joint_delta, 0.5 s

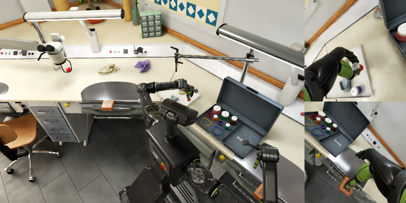R joints 122 83 -78 123 -77 90 -155, 353 -310 246, 0 0 -100, 95 33 0, 96, tips 15 -12 123, 21 106 124, 4 106 125, -13 107 122, -28 104 102. L joints 72 75 -60 119 59 -86 63, 461 366 91, 0 0 -100, -93 -38 0, 20, tips 15 -29 124, 24 -62 125, 7 -66 125, -10 -42 56, -22 -41 51. Torso joints 358. Base. Camera -346 -494 1235, 33 62 -71, 85 -53 -6

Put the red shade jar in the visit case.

R503496503495503505500500 L549365478502488436522485t501487497i499505498m500508497r500500500l501500500 T496 B500500500
